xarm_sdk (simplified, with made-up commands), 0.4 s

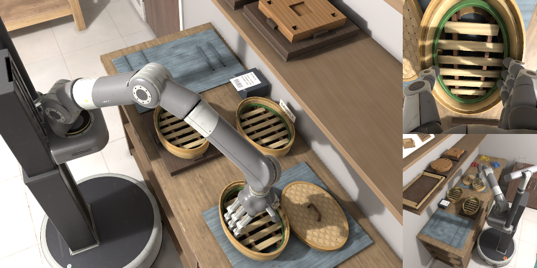R 534 -512 893, 1 0 -100, -100 -10 -1, 144, tips 0 -82 177, 30 82 179, 0 85 178, -30 82 180. Base. Camera 148 -1014 2134, 23 57 -79, 93 -37 0
arm.set_servo_cartesian([534.2, -512.1, 893.5, -179.6, 0.0, -84.3])
arm.set_gripper_position(803)
arm.move_thumb(0.0, -81.9, 177.5)
arm.move_index(30.3, 82.1, 179.2)
arm.move_middle(0.0, 85.3, 178.5)
arm.move_ring(-30.3, 81.6, 179.7)
base.move(0.0, 0.0, 0.0)

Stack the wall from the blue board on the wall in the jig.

arm.set_servo_cartesian([534.0, -511.0, 901.2, -180.2, -0.3, -84.3])
arm.set_gripper_position(850)
arm.move_thumb(0.0, -98.9, 170.5)
arm.move_index(30.3, 98.3, 173.3)
arm.move_middle(0.0, 88.3, 177.2)
arm.move_ring(-30.3, 100.1, 172.3)
